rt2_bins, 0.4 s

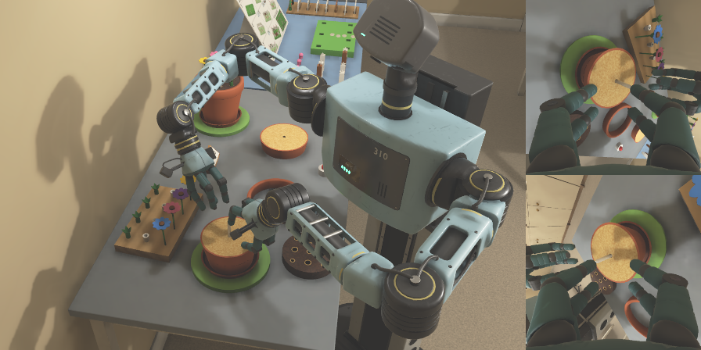R 336 -273 164, -1 61 -79, 1 -79 -61, 43, tips 18 -30 131, 19 30 131, -19 31 131, -19 -30 131. L 335 -148 164, 1 -61 -79, 1 -79 61, 43, tips 19 30 131, 19 -29 131, -19 -30 131, -19 30 131. Base. Camera 869 561 1038, -50 -60 -63, -77 63 0

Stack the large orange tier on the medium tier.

0 128 129 128 128 128 128 155 128 128 128 128 128 128 128 128 128 128 128 128 128 129 128 128 128 128 155 128 128 128 128 128 128 128 128 128 128 128 128 128 128 128
